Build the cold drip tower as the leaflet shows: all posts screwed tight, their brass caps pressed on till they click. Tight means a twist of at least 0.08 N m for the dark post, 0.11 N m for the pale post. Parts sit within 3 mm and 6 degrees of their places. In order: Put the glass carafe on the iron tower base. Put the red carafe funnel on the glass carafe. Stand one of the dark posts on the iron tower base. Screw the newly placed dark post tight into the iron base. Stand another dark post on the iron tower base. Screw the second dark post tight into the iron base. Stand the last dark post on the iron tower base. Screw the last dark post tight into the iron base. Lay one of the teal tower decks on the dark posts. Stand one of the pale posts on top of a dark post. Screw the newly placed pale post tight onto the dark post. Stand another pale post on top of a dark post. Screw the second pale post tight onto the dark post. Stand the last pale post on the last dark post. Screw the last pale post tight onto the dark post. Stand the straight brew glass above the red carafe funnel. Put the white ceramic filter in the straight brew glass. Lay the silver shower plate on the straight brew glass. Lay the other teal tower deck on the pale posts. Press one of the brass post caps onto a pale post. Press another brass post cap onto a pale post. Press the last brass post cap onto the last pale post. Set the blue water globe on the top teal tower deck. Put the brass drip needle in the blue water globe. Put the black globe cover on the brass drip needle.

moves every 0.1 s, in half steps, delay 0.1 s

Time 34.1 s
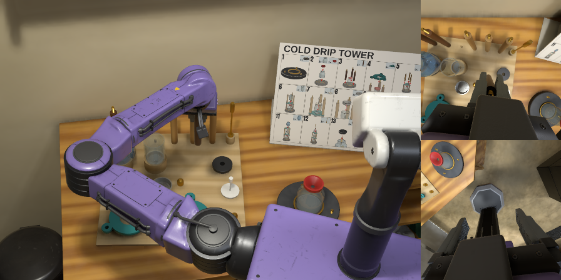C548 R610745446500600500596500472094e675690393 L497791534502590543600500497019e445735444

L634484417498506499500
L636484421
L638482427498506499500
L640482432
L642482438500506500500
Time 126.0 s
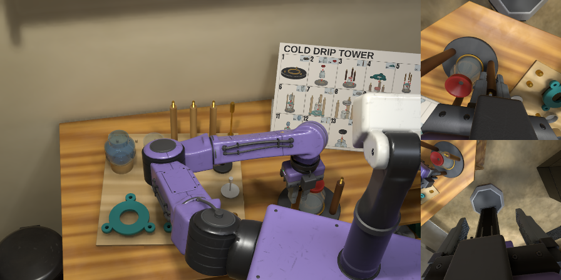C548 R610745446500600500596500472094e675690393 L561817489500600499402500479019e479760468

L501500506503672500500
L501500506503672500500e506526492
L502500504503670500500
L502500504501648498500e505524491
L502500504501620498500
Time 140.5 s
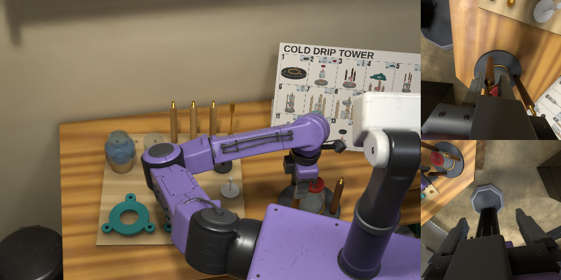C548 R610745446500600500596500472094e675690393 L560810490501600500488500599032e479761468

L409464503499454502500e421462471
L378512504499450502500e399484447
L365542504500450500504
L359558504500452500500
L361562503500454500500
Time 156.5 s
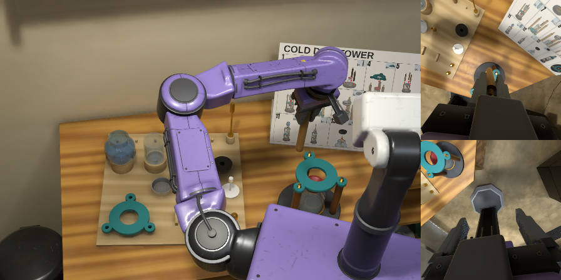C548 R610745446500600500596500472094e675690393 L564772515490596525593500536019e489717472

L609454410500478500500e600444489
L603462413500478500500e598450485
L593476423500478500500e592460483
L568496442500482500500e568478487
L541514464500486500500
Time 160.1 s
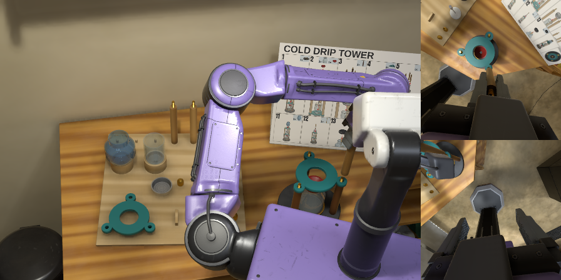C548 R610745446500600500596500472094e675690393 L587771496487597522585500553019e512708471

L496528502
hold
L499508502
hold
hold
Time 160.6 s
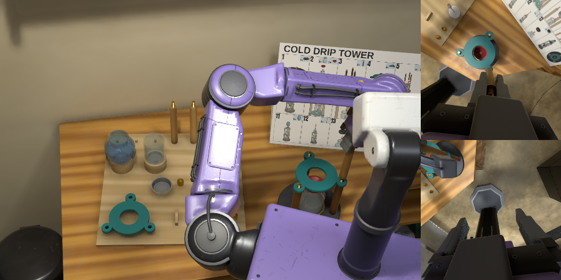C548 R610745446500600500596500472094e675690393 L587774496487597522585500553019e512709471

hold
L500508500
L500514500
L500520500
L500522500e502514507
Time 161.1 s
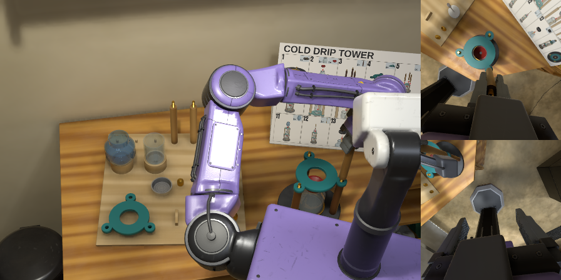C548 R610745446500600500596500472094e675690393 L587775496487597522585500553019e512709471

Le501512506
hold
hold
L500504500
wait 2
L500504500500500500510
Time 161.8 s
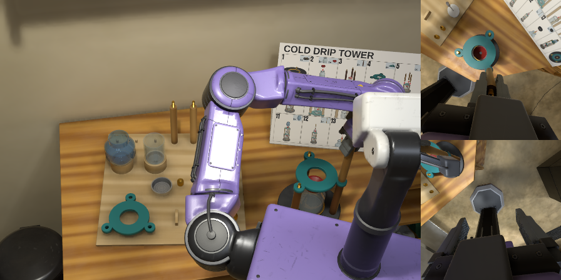C548 R610745446500600500596500472094e675690393 L587777496487597522585500553019e512711472

L501504498497500500500
L502502497488500493500
L504500495475500486500
L505500494466500479500
L505498494463498476500
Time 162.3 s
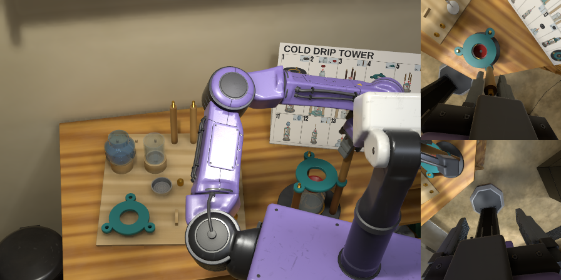C548 R610745446500600500596500472094e675690393 L587778496489598517585500553029e511712472

L502500494472486481500e474528510
L502500497483474486500
L501500498492464494500
L501500498497462498500
L501498498500470500500
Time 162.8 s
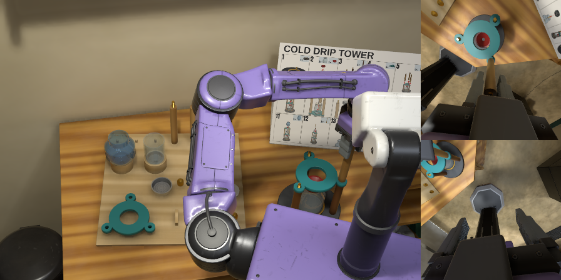C548 R610745446500600500596500472094e675690393 L588778495500600500579500561029e507716474

hold
hold
L500500500500498500484
hold
hold
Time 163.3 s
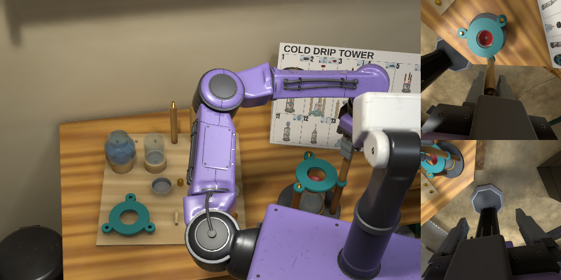C548 R610745446500600500596500472094e675690393 L588778495500600500571500571027e507714473

hold
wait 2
L500500500500524500490
L500500500500554500500e495522506
L500500500500596500500
L500500500500630500500e496550515
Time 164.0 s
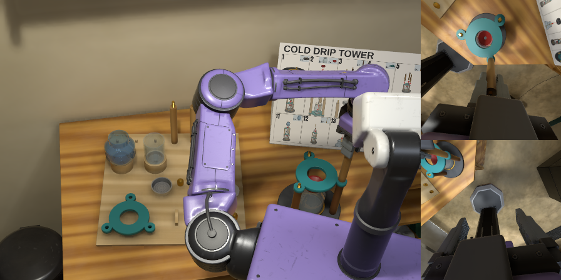C548 R610745446500600500596500472094e675690393 L588778495500600500577500564019e507715474

L500500500500654500500
L500500500500666500500e496562515
L500500500499670502500
L500500500499672502500e500562510
L500500500499672502500e504562508
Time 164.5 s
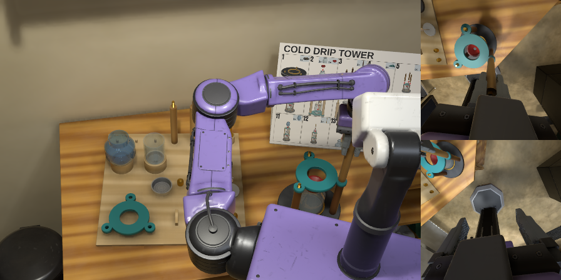C548 R610745446500600500596500472094e675690393 L588778495500600500599500487019e506724476

L500500500499672502500
L502500501499672502500e509562505
L502500501499672502500
L500500500499672502500e513562500
L501500498500672500500
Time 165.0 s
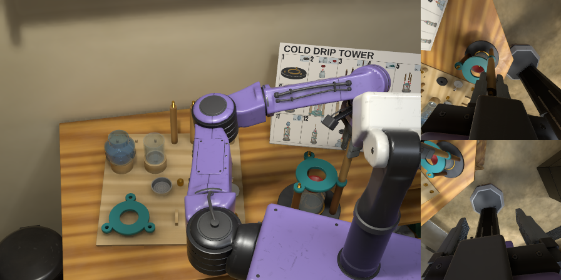C548 R610745446500600500596500472094e675690393 L588778495500600500532500405019e506736477

L501500498500672500500e515560497
L501500498500672500500
L501500498500672500500
L501500498500672500500e508530496
L501500498500672500500e504514498
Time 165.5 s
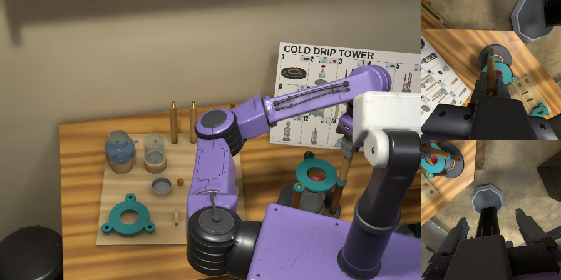C548 R610746446500600500596500472094e675690393 L588778495500600500421500439019e509746477

L501500498499672502500e503500500
L501500498499672502500e500496500
L501500498499672502500e500496500
L500500500499674502500e500498500
L498500499499670502500e500500500
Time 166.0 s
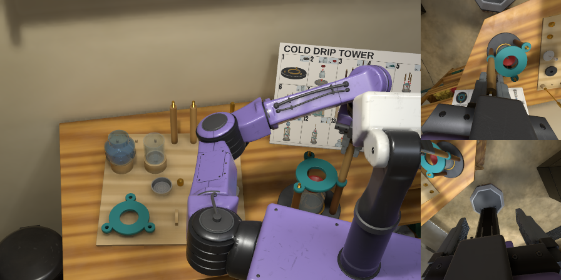C548 R610745446500600500596500472094e675690393 L588778495500600500406500534019e509747477

L498500499499648502500e500500500
L498500499500614500510
L500500500500552500508
L500500500500490500500
L500500500500424500500
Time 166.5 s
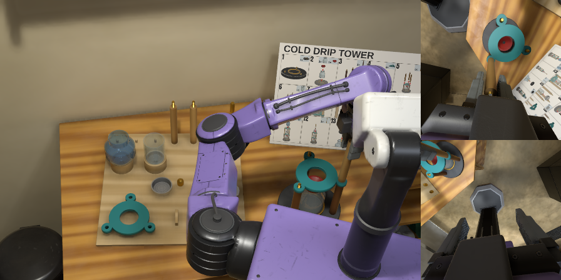C548 R610745446500600500596500472094e675690393 L588778495500600500478500597027e509748477

L500500500500376500500e488448506
L500498500500348500500e486444505
L500498500500334500500
L498498499500330500500e492442501
L499500502500328500500
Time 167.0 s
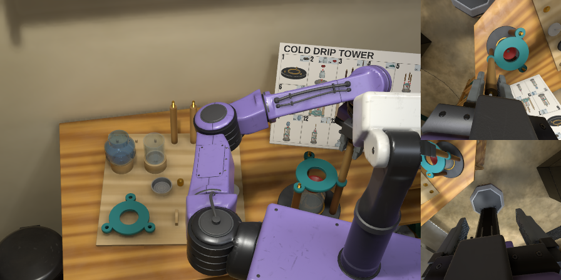C548 R610745446500600500596500472094e675690393 L588778495500600500420500560027e507740477

L499500502500328500500e494446498
L499498502500328500500
L500498500500328500500e495442493
L498500499500328500500
L500500500500328500500e500444490
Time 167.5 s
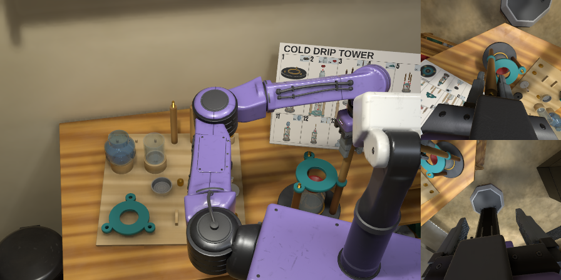C548 R610745446500600500596500472094e675690393 L588778495500600500406500465027e506728477

L500498500500328500500
L500498500500328500500e505446487
L500498500500328500500
L500500500502328501500e508448483
L500500500500328500500
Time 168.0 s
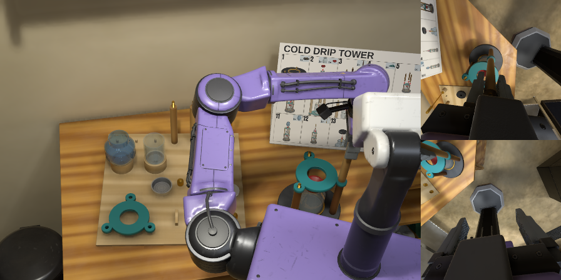C548 R610746446500600500596500472094e675690393 L588778495500600500502500400027e506718475

L500500500500328500500e513446480
L500498500500328500500
L500498500500328500500e518442474
L500498500500328500500
L500498500500328500500e523444467
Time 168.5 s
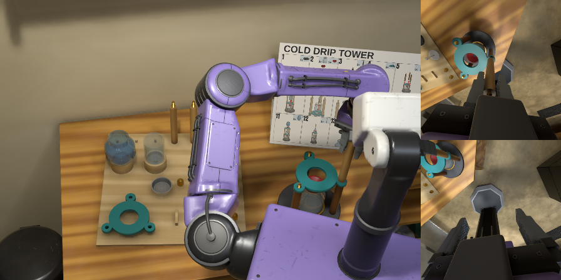C548 R610745446500600500596500472094e675690393 L588778495500600500591500458027e509707470

L498500499502332501500
L499498502502352501500e526454467
L499498502502384501486
L500498500501446498500
L499498502501510498500
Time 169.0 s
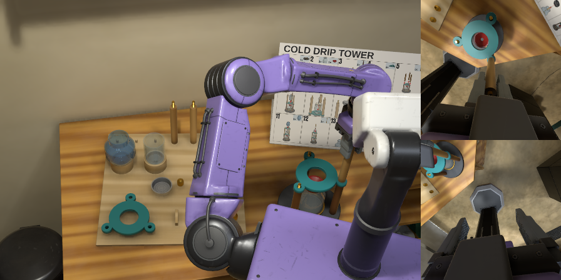C548 R610745446500600500596500472094e675690393 L588778495499600500587501550024e514697464

L500500500500578500500e481528521
L500500500500624500500
L500500500500654500490e470556538
L499500502498666499500
L499500502498670499500e474560533
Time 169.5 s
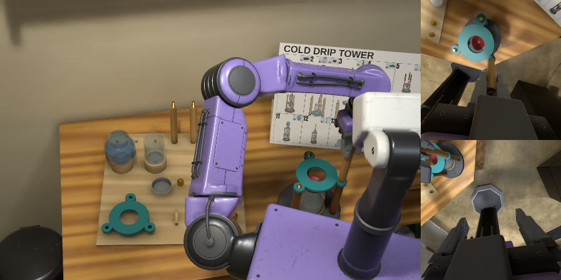C548 R610745446500600500596500472094e675690393 L588778495500600500595500530019e512700467

L502500501500670500500e478564531
L502500501500672500500
L502500501500672500500e483562525
L502500501499672502500
L502500501499672502500e490562520
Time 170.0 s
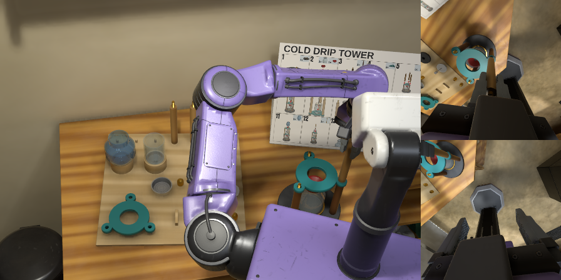C548 R610745446500600500596500473094e675690393 L587778495500600500570500428019e507712473

L503500500499672502500
L503500500500672500500e495564516
L503500500500672500500
L503500500500672500500e499562512
L502500497500672500500
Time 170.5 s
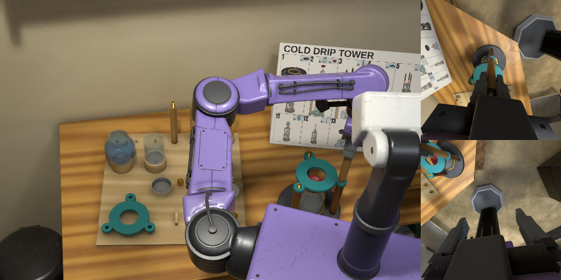C548 R610745446500600500596500473094e675690393 L587778495500600500456500410019e506723476

L502500497500672500500e504562508
L502500497500674500500
L502500497499674502500e509564505
L502500497499674502500
L500500497499672502500e513564500
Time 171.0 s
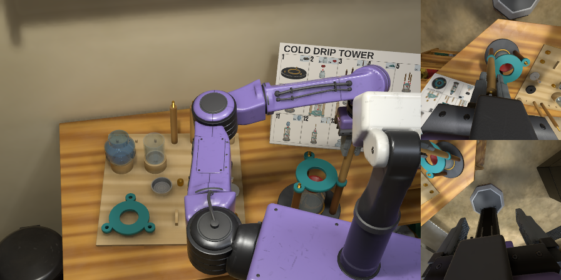C548 R610745446500600500596500472094e675690393 L588778495500600500400500501019e506733477

L500500497499672502500
L500500497499668502500e514562495
L500500497499648502500
L498500499499620502500
L498500499500578500500
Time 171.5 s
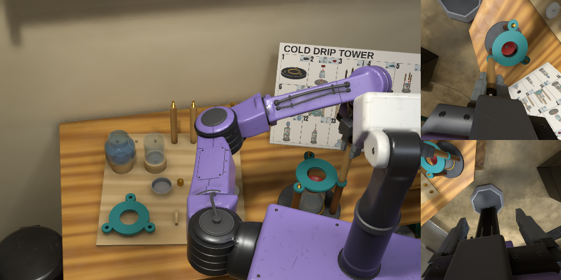C548 R610745446500600500596500472094e675690393 L588778495500600500447500585019e508745477

hold
hold
hold
hold
hold
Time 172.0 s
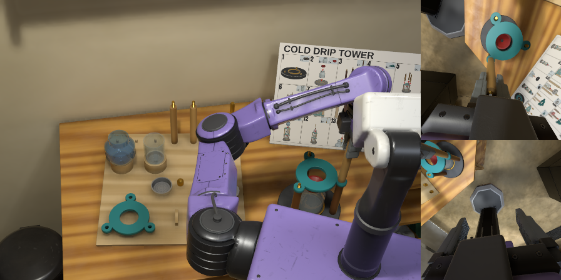C548 R610745446500600500596500472094e675690393 L588778495500600500488500599019e509748477

L498500499500476500510
L498500499500446500508e498482503
L498500499500404500500
L500498500500370500500e489458504
L499498502500346500500
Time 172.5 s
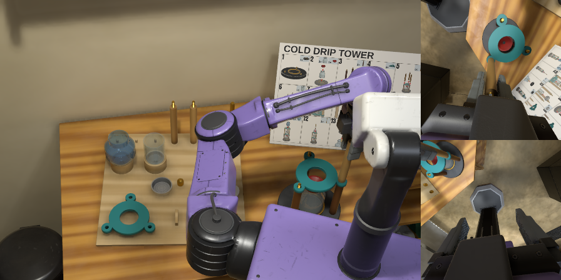C548 R610745446500600500596500472094e675690393 L588778494500600500468500595027e509746477

L500498500500334500500e489442501
L500500500500330500500e487440500
L500500500500328500500e488444499
L499500502500328500500
L500498500500328500500e494444495
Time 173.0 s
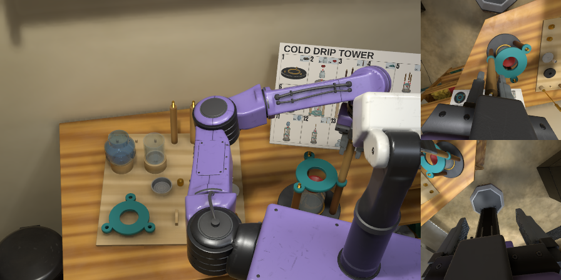C548 R610745446500600500596500472094e675690393 L588778494500600500405500531027e506735477

L500498500500328500500
L500498500500328500500e499446492
L500498500502328501500
L500498500500328500500e501446488
L500500500500328500500
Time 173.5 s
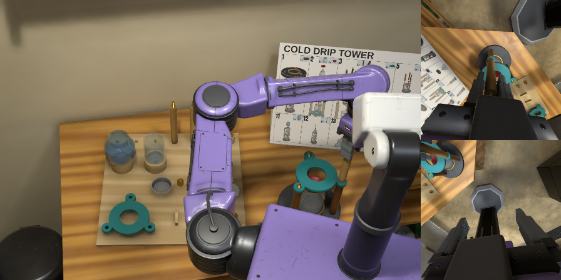C548 R610745446500600500596500472094e675690393 L588778495500600500439499421027e506724476

L500500500501326498500e504446485
L500500500502328501500
L500498500500328500500e512444481
L500498500500328500500
L500498500500328500500e513444477
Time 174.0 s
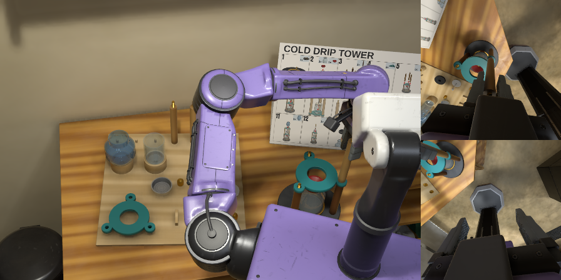C548 R610745446500600500596500472094e675690393 L588779495499600500545500411027e507713473

L500498500500328500500
L498500499500328500500e519446472
L499500502500328500500
L500500500502332501500e526448467
L499498502502352501500
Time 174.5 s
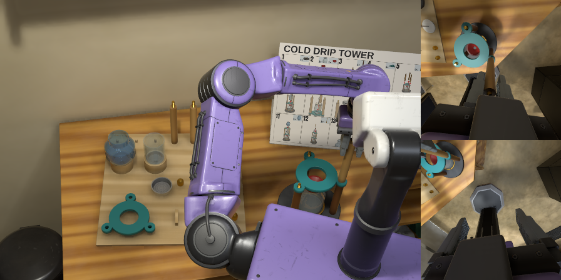C548 R610746446500600500596500472094e675690393 L588779495500600499600500502027e511702468

L500498500503384500486
L500498500501446498500
L500500500500512500500e495506503
L500500500500578500500
L500500500500624500500e474544530
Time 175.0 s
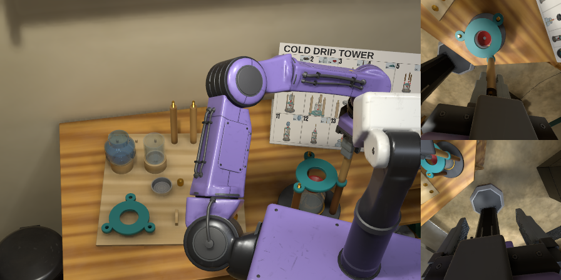C548 R610745446500600500596500472094e675690393 L588778495500600500578500562019e515696464

L499500502498652499500
L499500502498666499490e470560535
L500500500498670499500e474560533
L500500500500672500500e480564532
L502500501499672502500
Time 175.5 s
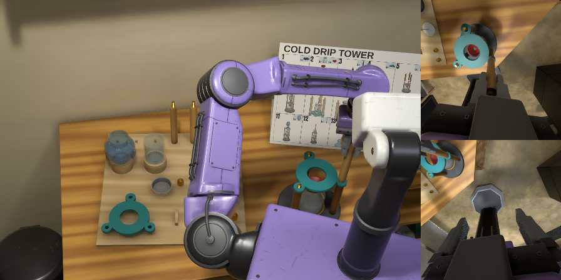C548 R610745446500600500596500472094e675690393 L588778495500600500599500487019e510705469

L502500501499672502500e485564526
L502500501499672502500
L502500501499672502500e490564520
L503500500499672502500
L503500500500672500500e498564516
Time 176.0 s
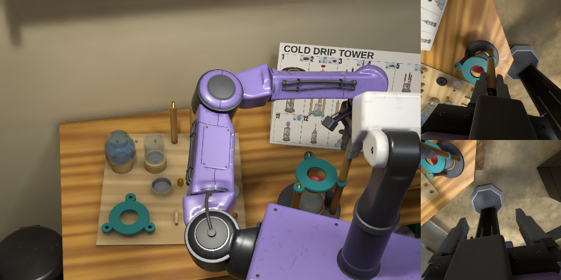C548 R610745446500600500596500472094e675690393 L587779495500600500521500402019e506716474

L503500500500672500500
L501500498500672500500e499560512
L501500498500672500500
L501500498499672502500e507560508
L501500498499672502500
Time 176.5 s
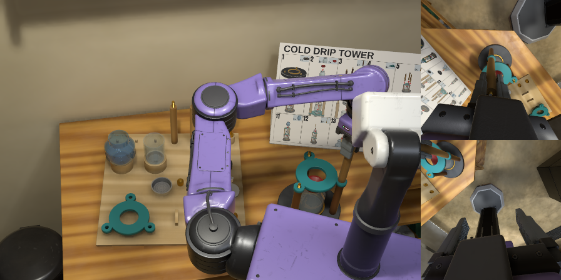C548 R610745446500600500596500472094e675690393 L587779495500600500421500438019e506727477

L501500498499674502500e509564505
L501500498499674502500
L500500497499672502500e513562500
L500500497499672502500
L500500497499668502500e514560495
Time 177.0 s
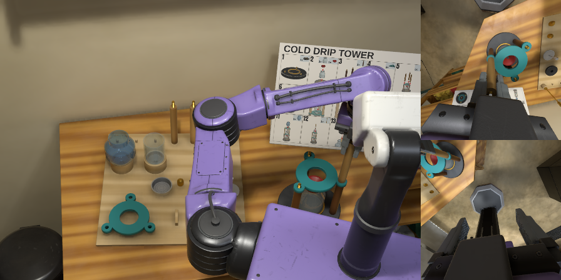C548 R610745446500600500596500472094e675690393 L588779495500600500410500545019e507738477

L498500499499648502500
L498500499499614502510
L498500499500552500508
L498498499500488500500e502494501
L500498500500424500500
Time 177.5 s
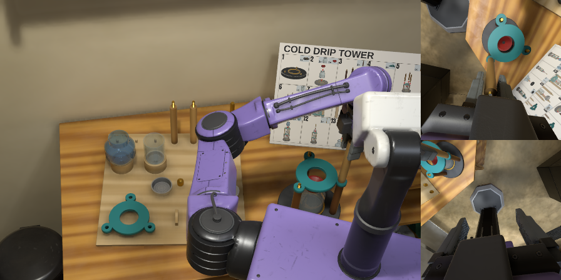C548 R610745446500600500596500472094e675690393 L588779495500600500478500598027e509747477

L500498500500376500500e489458504
L500500500500348500500
L500500500500334500500e489448504
L500500500500330500500
L500498500501328498500e493444499
